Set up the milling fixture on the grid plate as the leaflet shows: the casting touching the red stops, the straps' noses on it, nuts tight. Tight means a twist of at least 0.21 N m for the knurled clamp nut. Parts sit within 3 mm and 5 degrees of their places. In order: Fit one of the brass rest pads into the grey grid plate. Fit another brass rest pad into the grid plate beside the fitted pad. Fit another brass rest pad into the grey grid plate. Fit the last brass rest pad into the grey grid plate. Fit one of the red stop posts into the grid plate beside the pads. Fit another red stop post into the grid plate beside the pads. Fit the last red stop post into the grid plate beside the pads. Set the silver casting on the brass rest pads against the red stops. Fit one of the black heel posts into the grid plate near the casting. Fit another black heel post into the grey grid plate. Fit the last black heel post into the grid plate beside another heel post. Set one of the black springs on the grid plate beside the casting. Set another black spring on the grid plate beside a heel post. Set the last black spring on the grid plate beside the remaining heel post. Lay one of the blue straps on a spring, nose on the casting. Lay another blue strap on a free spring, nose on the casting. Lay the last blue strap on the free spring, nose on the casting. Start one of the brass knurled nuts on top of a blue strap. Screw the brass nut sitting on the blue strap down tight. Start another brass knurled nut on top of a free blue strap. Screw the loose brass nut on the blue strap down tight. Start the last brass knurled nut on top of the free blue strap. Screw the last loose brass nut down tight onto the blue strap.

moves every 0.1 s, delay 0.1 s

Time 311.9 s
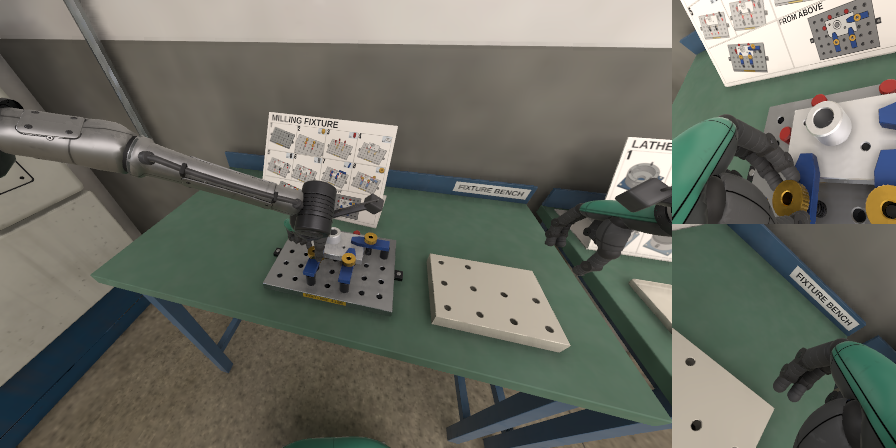C541 R601574315500600500514500599050t515515624i524579625m506579625r490540566l478539560e626554215 L487597334500600499523499403023t517474625i524437625m506435624r490460561l479460555e419511286 E498535

L496501503500552500500t498471489r500499497l500500498e469498482
L496500503500544500500e484493487
L496500503500534500500e493493492
L496500504500529499500t497472490i498515495r499499499l500499499e493502496
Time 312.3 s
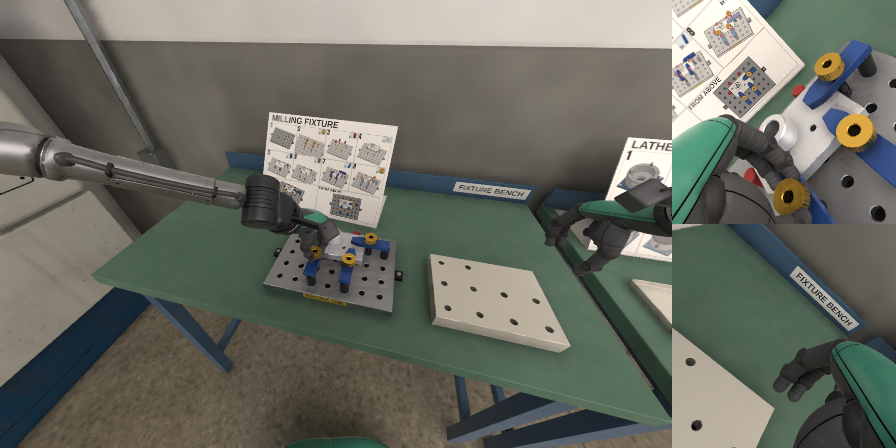C541 R602574315500600500514500599050t515515624i524579625m506579625r490540566l478539560e626554215 L487598334499600499448499415023t518473624i524435626m506435625r491459557l479460552e407509279 E498535

L497500505500528499500e485521499
L498500504499528499500e481539502
L498500504499530499500t496472490i497514495r500498499l500499499
L498500504499532499500
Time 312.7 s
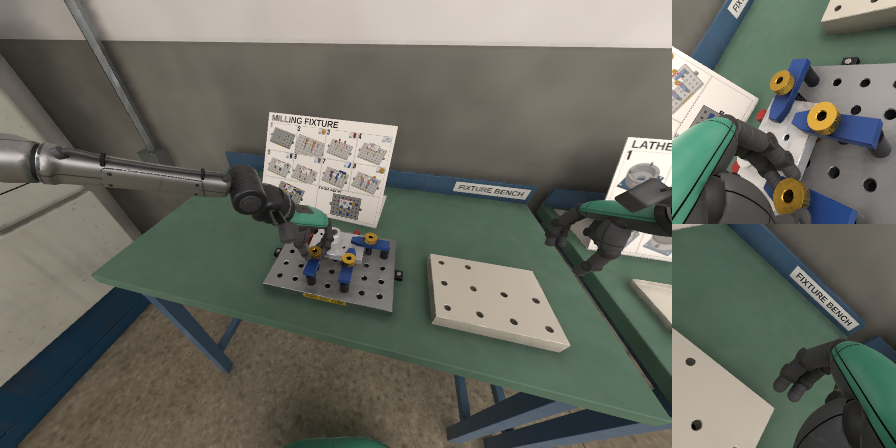C541 R602574315500600500514500599050t515515624i524579625m506579625r490540566l478539560e626554215 L487598334500600500414500450023t518473624i525436625m506434625r490458557l479459551e401521279 E498535

L498500504499534500500
L499500504499541500500e513527513
L499499504499548499500e525523519
L500499504499553499500e537518523
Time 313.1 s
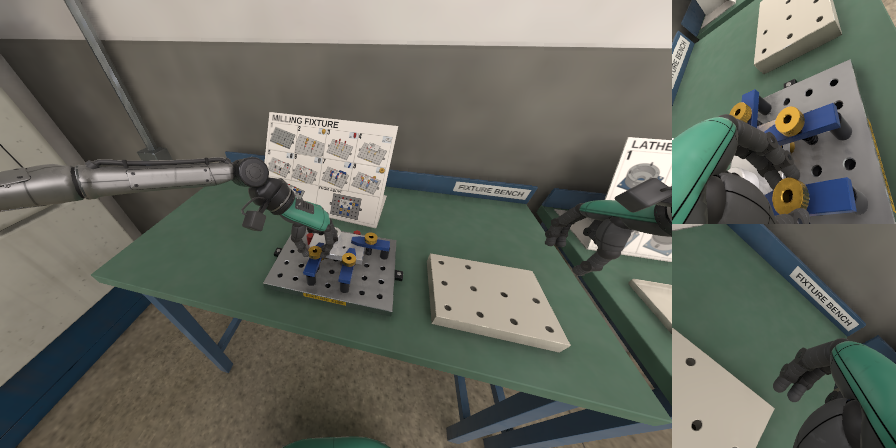C541 R602574315500600500514500599050t515515624i524579625m506579625r490540566l478539560e626554215 L486598334499600500400499496023t517473624i524435625m506434625r490457556l478458551e402531282 E498535

L500499503500557500500e546513524
L501499503500558500500
L502499503499558500500t497474490i497516495m500513495e560505519
L502499502499558500500
